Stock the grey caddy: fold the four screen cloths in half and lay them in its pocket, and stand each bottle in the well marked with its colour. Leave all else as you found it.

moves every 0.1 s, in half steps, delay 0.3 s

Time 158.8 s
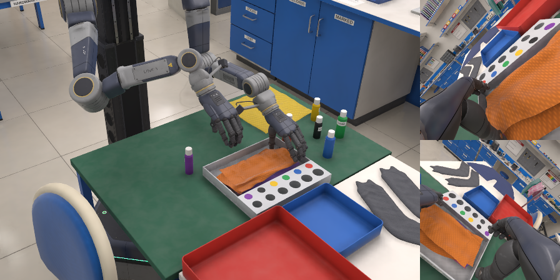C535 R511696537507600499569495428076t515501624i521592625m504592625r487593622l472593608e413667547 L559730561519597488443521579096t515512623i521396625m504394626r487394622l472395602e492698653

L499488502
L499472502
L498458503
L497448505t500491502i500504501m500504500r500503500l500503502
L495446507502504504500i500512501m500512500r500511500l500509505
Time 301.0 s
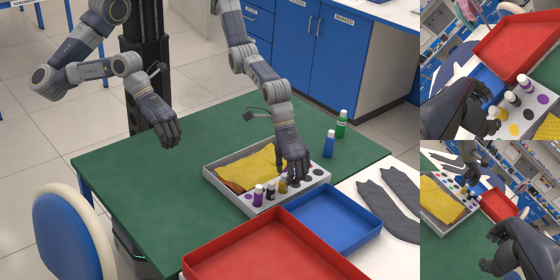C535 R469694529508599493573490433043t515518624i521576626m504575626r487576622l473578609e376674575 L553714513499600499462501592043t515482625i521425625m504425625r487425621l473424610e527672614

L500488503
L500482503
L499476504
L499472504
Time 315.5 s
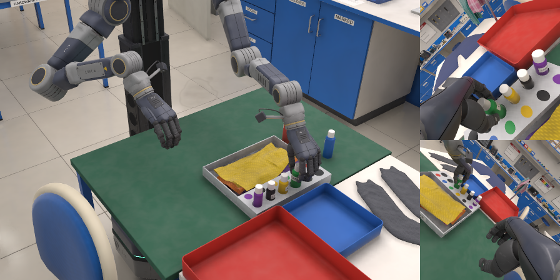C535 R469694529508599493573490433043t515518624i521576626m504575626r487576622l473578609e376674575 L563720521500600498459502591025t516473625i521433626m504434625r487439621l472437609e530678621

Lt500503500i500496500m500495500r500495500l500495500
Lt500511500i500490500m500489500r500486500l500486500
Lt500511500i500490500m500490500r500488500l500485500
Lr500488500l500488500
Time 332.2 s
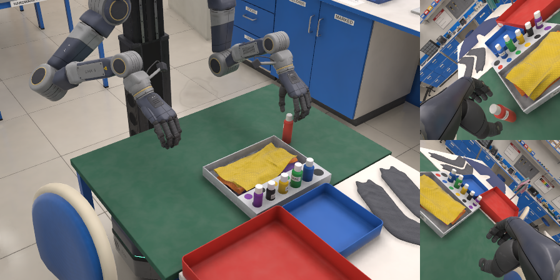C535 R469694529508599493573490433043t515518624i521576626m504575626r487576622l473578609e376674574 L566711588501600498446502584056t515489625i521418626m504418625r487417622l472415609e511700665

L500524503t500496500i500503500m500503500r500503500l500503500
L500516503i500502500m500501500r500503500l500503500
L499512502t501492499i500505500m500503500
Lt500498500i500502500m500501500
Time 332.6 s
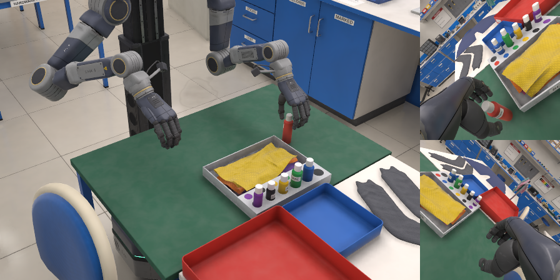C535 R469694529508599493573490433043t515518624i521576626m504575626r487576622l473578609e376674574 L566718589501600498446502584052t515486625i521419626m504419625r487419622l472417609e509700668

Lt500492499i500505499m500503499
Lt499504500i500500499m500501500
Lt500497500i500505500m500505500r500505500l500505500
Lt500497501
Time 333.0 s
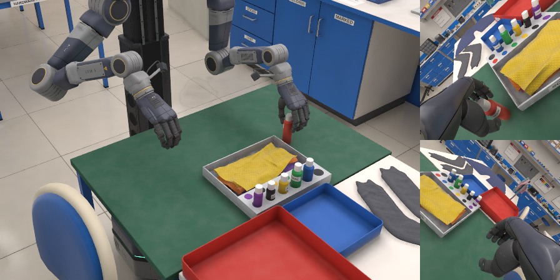C535 R469694529508599493573490433043t515518624i521576626m504575626r487576622l473578609e376674574 L566720589501600498446502584041t515479624i521424625m504422625r487421622l472420609e509700668

Lt500497500m500505500r500505500l500505500
Lt500496500i500505500m500505500r500505500l500505500
Lt500496500i500505500m500504500r500505500l500505500
Li500505500m500505500r500505500l500505500
Lt500499500i500505500m500505500r500505500l500505500
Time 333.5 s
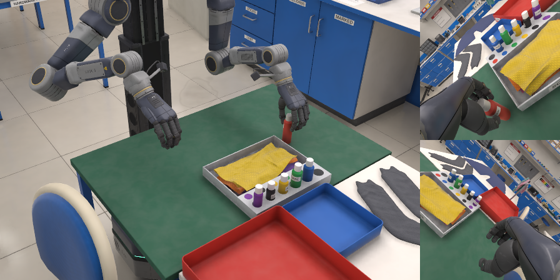C535 R469694529508599493573490433043t515518624i521576626m504575626r487576622l473578609e376674574 L566720589501600498446502584035t515477624i521428625m504427625r487426622l472425609e509700668

Lt500501500i500500499r500505500l500505500
Lm500505500r500505500l501505500
Li500499500m500505500r500505500l501505500
Lt500495499i500501500m501500500r500503500l500502500
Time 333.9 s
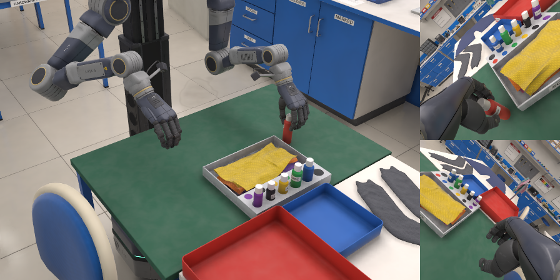C535 R469694529508599493573490433043t515518624i521576626m504575626r487576622l473578609e376674574 L566720589501600498446502584028t515476625i521433626m504433625r487433622l472432609e509700668

Lt500489498i500504500m500500499
Lt500487497i500505499
Lm500503499
Li499506498m500505498
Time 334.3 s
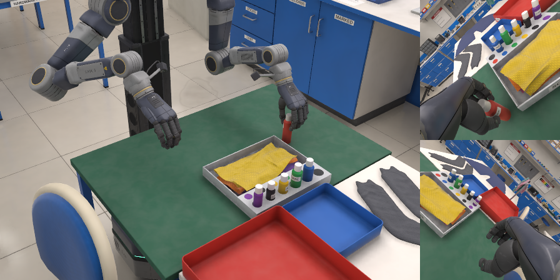C535 R469694529508599493573490433043t515518624i521576626m504575626r487576622l473578609e376674574 L566720589501600498446502584028t515476625i521432625m504435626r487438622l472437609e509700668

Li499507498
hold
Lt501490498i500506499
hold
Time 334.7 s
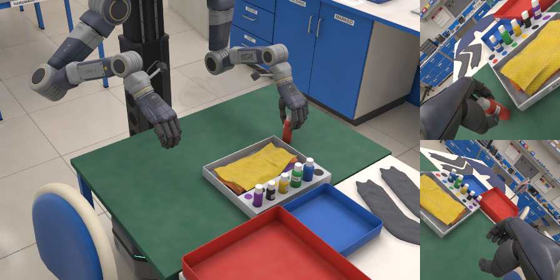C535 R469694529508599493573490433043t515518624i521576626m504575626r487576622l473578609e376674574 L566720589501600498446502584025t515473624i521432625m504434625r487438622l472436609e509700668

L500490503
L500476503
L502458497
L505442489
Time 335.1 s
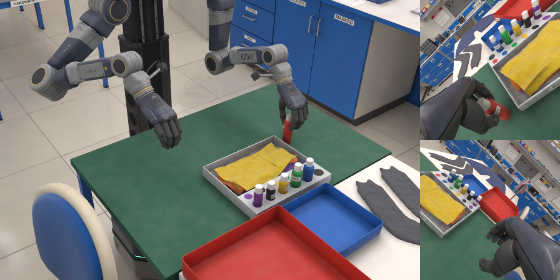C535 R469694529508599493573490433043t515518624i521576626m504575626r487576622l473578609e376674574 L566720589501600498446502584025t515473624i521432625m503434625r487438622l472436609e509700668

L512440477498500499500t500488497i500507498
L518454464497500500500t500486496i500508498
L523470450t501485496i500509498m501505498
L526482443500502500500
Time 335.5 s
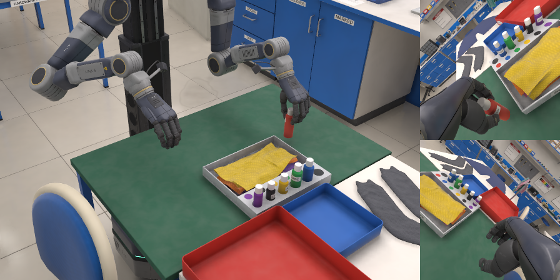C535 R469694529508599493573490433043t515518624i521576626m504575626r487576622l473578609e376674574 L567710587501600498446503584025t515473624i521432625m503434625r487438622l472436609e514699662

L527490438t501484496i499510498m501507498r500501500l500501500
L527494435
L525494434498502499500
L522496435
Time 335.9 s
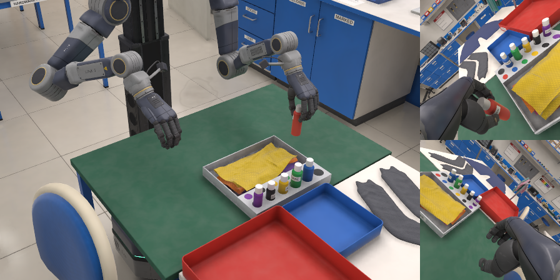C535 R469694529508599493573490433043t515518624i521576626m504575626r487576622l473578609e376674574 L572705575501600497447503585025t515473624i522433625m504434625r487438622l472436609e523696650

L519500435499502502500
L516502433
L512502432498502499500
L511504434
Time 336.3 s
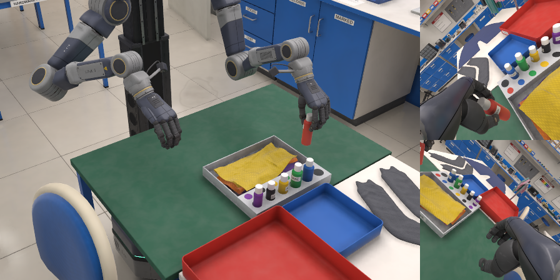C535 R469694529508599493573490433043t515518624i521576626m504575626r487576622l473578609e376674575 L578704560501600497448503585024t515473624i521433625m504434625r487439622l472437609e530690640

L510508441
L509512450
L508514461
L506514475
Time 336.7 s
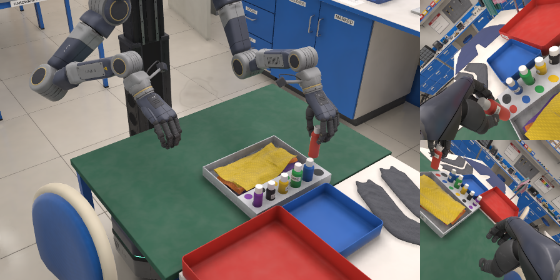C535 R469694529508599493573490433043t515518624i521576626m504575626r487576622l473578609e376674575 L581706543500600497449503586024t515473624i521433626m504434625r487439622l472437609e534684631

L503510485
hold
hold
hold
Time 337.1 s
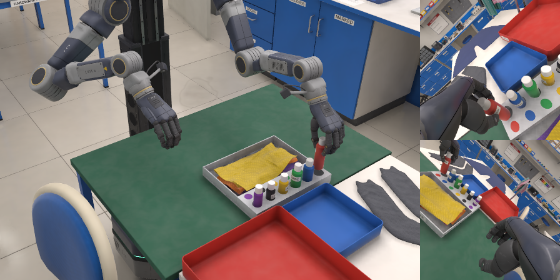C535 R469694529508599493573490433043t515518624i521576626m504575626r487576622l473578609e376674575 L582709536501600497449503586024t515473624i521433626m504434625r487439622l472437609e535680627

hold
L500500503497500500500
L500502503496500502500
L500504503
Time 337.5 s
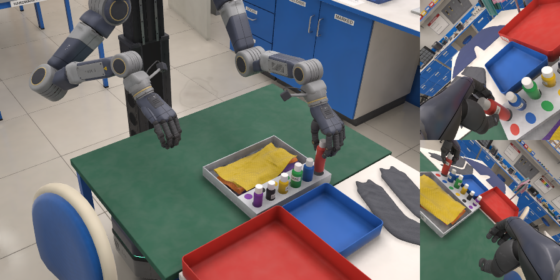C535 R469694529508599493573490433043t515518624i521576626m504575626r487576622l473578609e376674575 L582709536501600497449503586024t515473624i521433626m504434625r487439622l472437609e535680627

L500506503499500502500
L500508503
L500506503
L500506503
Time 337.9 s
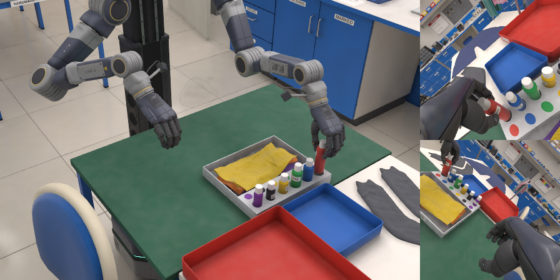C535 R469694529508599493573490433043t515518624i521576626m504575626r487576622l473578609e376674575 L582710536500600495449504586024t515473624i521433626m504434625r487439622l472437609e535681627

L500506503t502484496
L498506503
L498506503
hold
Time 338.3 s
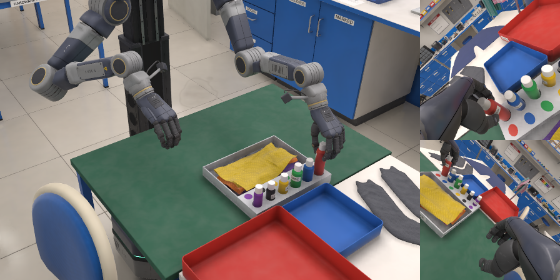C535 R469694529508599493573490433043t515518624i521576626m504575626r487576622l473578609e376674575 L582712536499600495449504586024t515473624i521433626m504435625r487439622l472437609e535681628

hold
hold
L500502503
L500508503
L500514503
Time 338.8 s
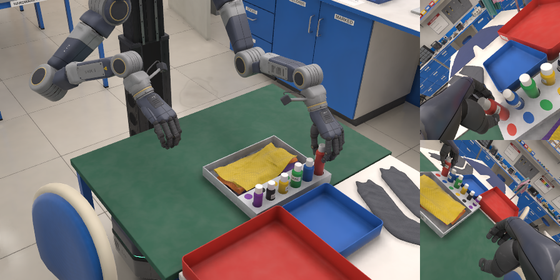C535 R469694529508599493573490433043t515518624i521576626m504575626r487576622l473578609e376674575 L582713536499600495449504586024t516473624i521433626m504435625r487439622l472437609e534682628

L500514503
L500512503
L499508502
L499508502
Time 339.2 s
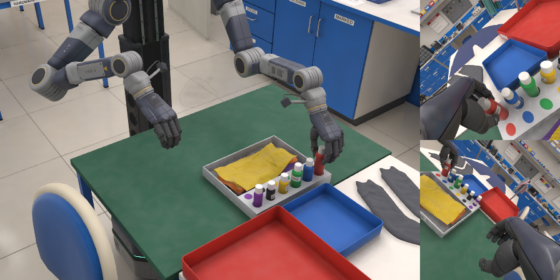C535 R469694529508599493573490433043t515518624i521576626m504575626r487576622l473578609e376674575 L582716536499600495449504586024t516473624i521433626m504435625r487439622l472437609e534682629

L499506502
L500504503
L500502503
hold
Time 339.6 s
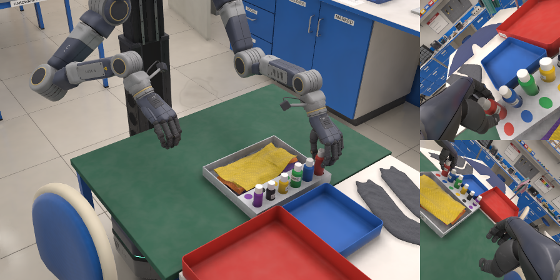C535 R469694529508599493573490433043t515518624i521576626m504575626r487576622l473578609e376674575 L582718536499600495449504586024t516473624i521433626m504435625r487439622l472437609e534682629

hold
Lt500488498i500508498m500505499
Lt500496499i500503499m500502499
Lt500501500i500499500m500499500r500499500l500499500
Lt500502500i500497500m500498500r500497500l500497500
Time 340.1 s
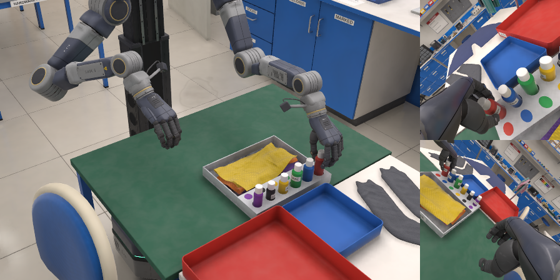C535 R469694529508599493573490433043t515518624i521576626m504575626r487576622l473578609e376674575 L582719536499600495449504586025t516473624i521433626m504435625r487439622l472437609e534682629

Lt500502500i500496500m500496500r500496500l500496500
Lt500504500i500496500m500496500r500495500l500495500
Lt500511500i500490500m500488500r500488500l500486500
Lm500489500r500489500l500485500
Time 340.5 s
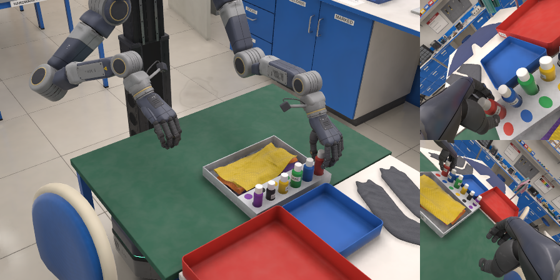C535 R469694529508599493573490433043t515518624i521576626m504575626r487576622l473578609e376674575 L582719536499600495449504586031t515476625i521429625m504431625r487436622l472434609e534682629

Lr500489500l501488500
Lr500492500
hold
hold
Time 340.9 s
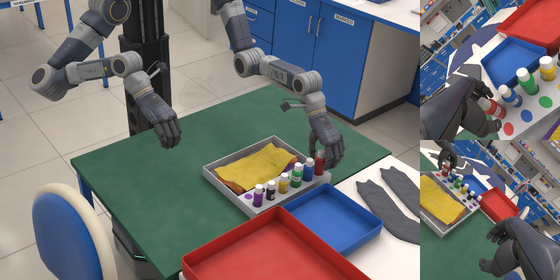C535 R469694529508599493573490433043t515518624i521576626m504575626r487576622l473578609e376674575 L582719536499600495449504586051t515486625i521420626m504420625r487423622l472418609e534682629

hold
L500492503
L500484503
L499474502
L498468503
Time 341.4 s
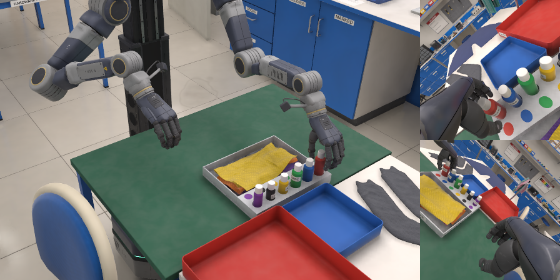C535 R469694529508599493573490433043t515518624i521576626m504575626r487576622l473578609e376674575 L582718536499600495449504586052t515487625i521420626m504420625r487419622l473417609e534682629

L499464502
L500462503
L500460503
L500464503
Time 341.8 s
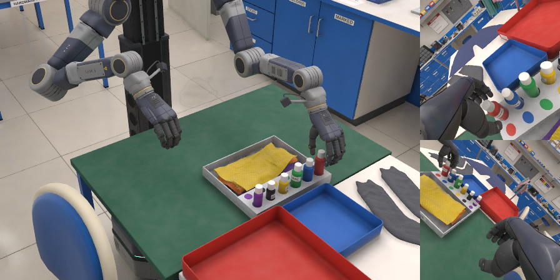C535 R469694529508599493573490433043t515518624i521576626m504575626r487576622l473578609e376674575 L582713536499600495449504586052t515487625i521420626m504420625r487419622l473417609e534681628

L500476503
hold
hold
hold
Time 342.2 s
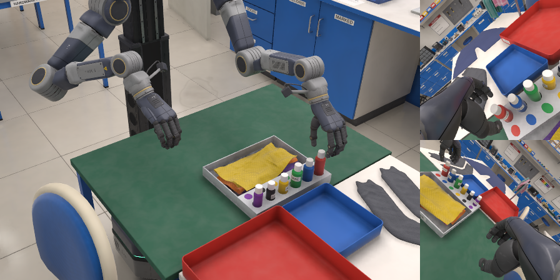C535 R469694529508599493573490433043t515518624i521576626m504575626r487576622l473578609e376674575 L582705536500600495449504586052t515487625i521420626m504420625r487419622l473417609e535680626

hold
hold
L499500502
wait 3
R499498504t500495500i500505500m500505500r500505500l500504500 L502484511
R498498506t500497500i500503500m500503500r500503500l500503500 L505470521t500503500i500496500m500497500r500497500l500497500
R497496510t500489500i500510500m500511500r500511500l500511500 L507460532t500512500i500488500m500488500r500488500l500489498
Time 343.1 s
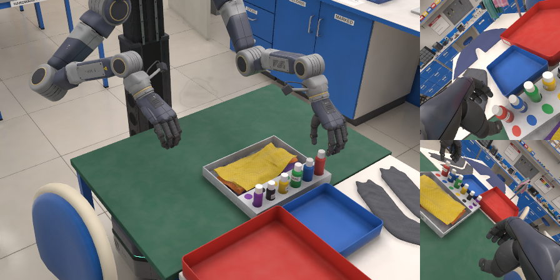C535 R469694529508599493573490433043t515518624i521576626m504575626r487576622l473578609e376674575 L582705536499600495449504586052t515487625i521420626m504420625r487419622l473417609e535680626

R495494514t500483500i500517500m501517500r500517500l500512499 L504458542498502499500t500520500i500480500m500480500r500481500l499483495
R494494518t500477499i500520500m501522500r501519500l500516495 L499464553t500521499i500479499m500478500r500479500l499484493
R495494521t500481498i500519498m500519499r500518499l500515493 L495474563498504499500t500514498l500489495
R494494523r500512499 L490480569l500495497
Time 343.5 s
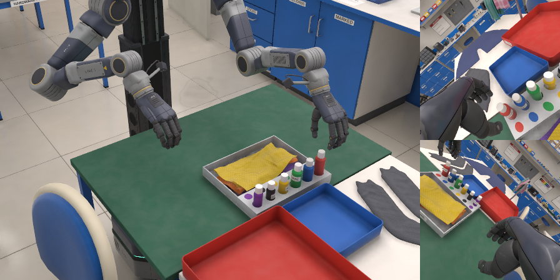C535 R468694531508599493573490433058t515510625i521583626m503584626r487584622l472587609e375674576 L583698540500600495449505586067t515494625i521412626m504412626r487411622l473409608e536681628

R493492524 L485484573500504500500
R493492524 L482486573501504498500
R493492524 L482488573500504497500
R494494523 L480490572498504499500
